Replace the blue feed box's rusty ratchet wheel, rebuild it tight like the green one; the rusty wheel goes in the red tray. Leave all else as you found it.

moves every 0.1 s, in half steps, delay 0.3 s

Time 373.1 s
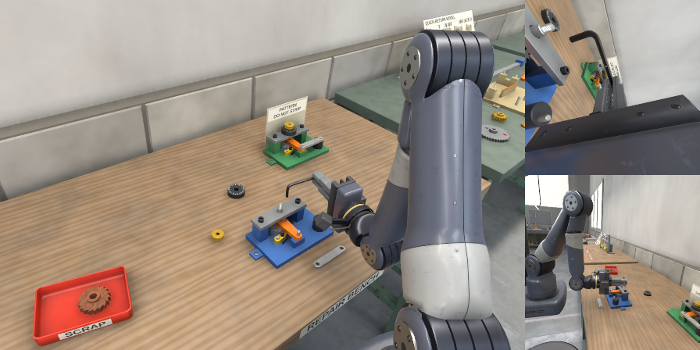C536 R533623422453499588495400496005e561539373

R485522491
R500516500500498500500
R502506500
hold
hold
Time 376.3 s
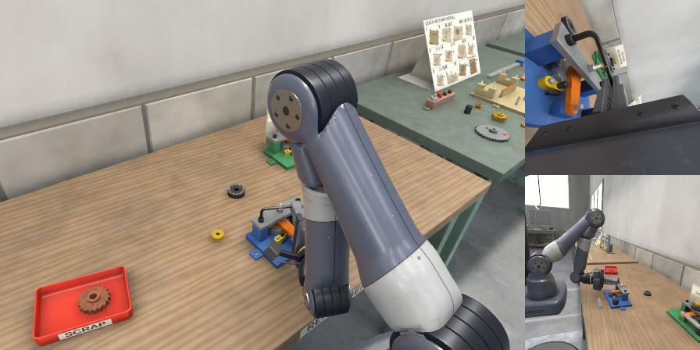C536 R523633407486501599500400501005e516550364

R501502476498520502500
hold
hold
hold
R504500503502490502500
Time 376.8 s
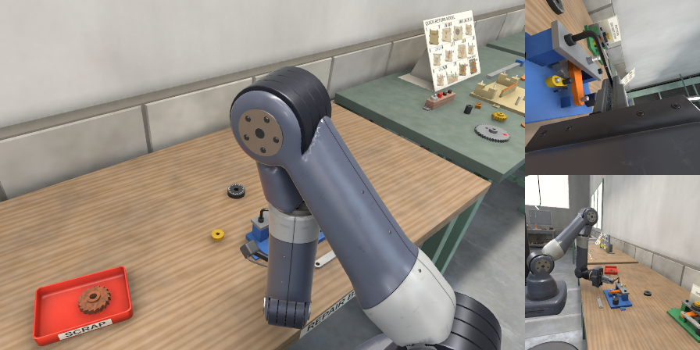C536 R523633402514501599500400501005e507548348

R504500511503482505500
R504498511503486507500
R505490505503496507500
R502472500502500500500
R500460500500502492500
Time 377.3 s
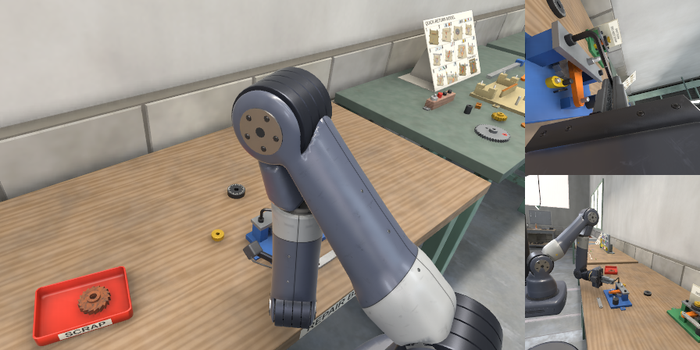C536 R523633403507501600502400500005e508549352

R502472500
R502490500500500498500
hold
hold
hold
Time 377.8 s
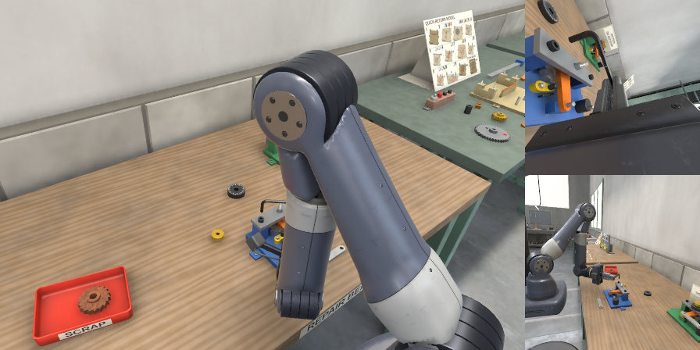C536 R523627403506500600501400500005e514542349

hold
hold
R504500501
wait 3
R476498499488490500500
R449498498476480499500
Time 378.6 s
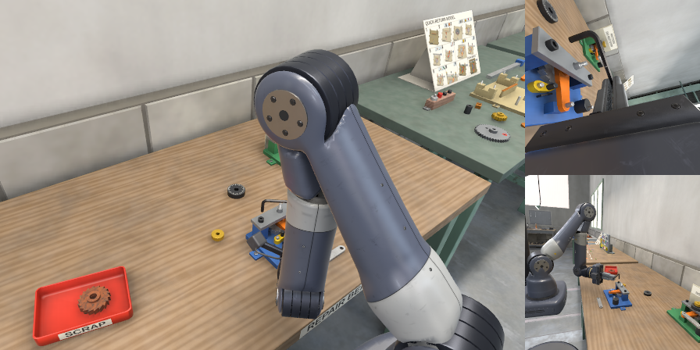C536 R524627403506500600500400500005e514543350

R440500496472476497500
R440502496473474495500
R442502495475474493500
R442502495477472492500
R442504495480472488500
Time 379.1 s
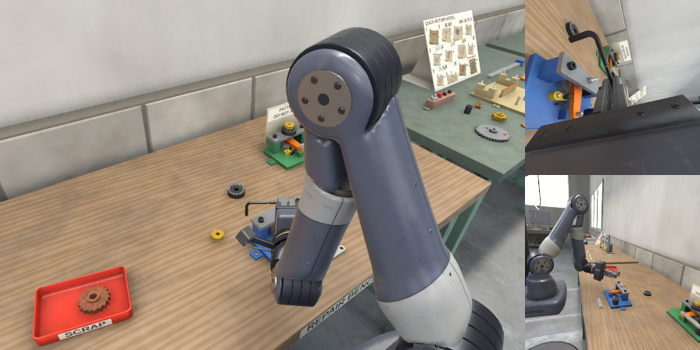C536 R513627403493516598497401516005e522534343

R442504495480472486500
R444504495482470486500
R446504496485470485500
R448506494485470483500
R449504492487470483500
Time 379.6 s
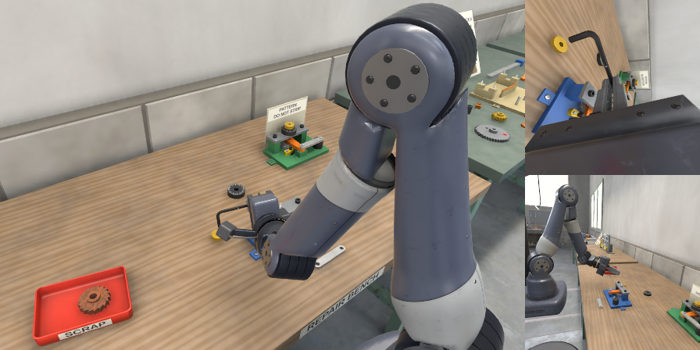C536 R497628401471537589480407532005e535526335

R452504493489470484500
R454506493491470482500
R456506496491470482500
R456506494491468482500
R456506494493468482500
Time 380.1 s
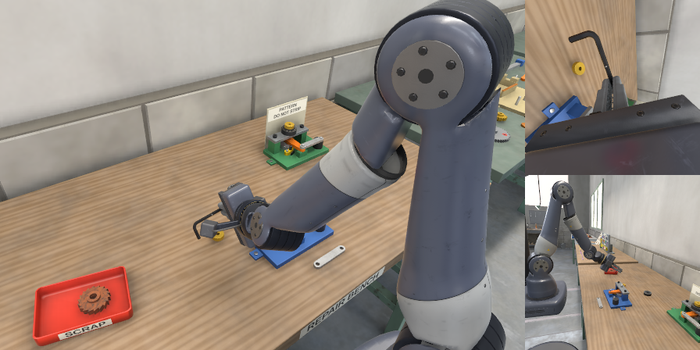C536 R484629399457551575458416534005e541524333

R458508494493470482500
R458508494493470482500
R458506494495468483500
R461506492497468483500
R463508493497468483500
